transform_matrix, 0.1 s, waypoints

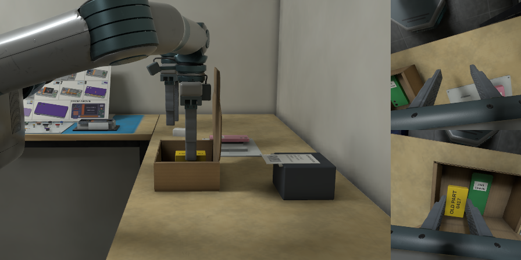R 566 -10 77, 0 -1 -100, -6 100 -1, 44. L 495 292 100, 0 -1 -100, 7 100 -1, 66. Base. Camera 619 -1018 335, -4 98 -20, 100 4 0
right matrix: -0.998 -0.057 -0.002 0.566 -0.057 0.998 -0.006 -0.010 0.003 -0.005 -1.000 0.077; gripper: 0.044
left matrix: -0.998 0.068 0.002 0.495 0.068 0.998 -0.009 0.292 -0.003 -0.009 -1.000 0.100; gripper: 0.066
base: 0.000 0.000 0.000

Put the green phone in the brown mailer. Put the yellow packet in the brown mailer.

right matrix: -0.999 -0.052 -0.003 0.566 -0.052 0.999 -0.006 -0.011 0.003 -0.006 -1.000 0.029; gripper: 0.041
left matrix: -0.994 0.111 0.002 0.501 0.111 0.994 -0.002 0.423 -0.002 -0.002 -1.000 0.088
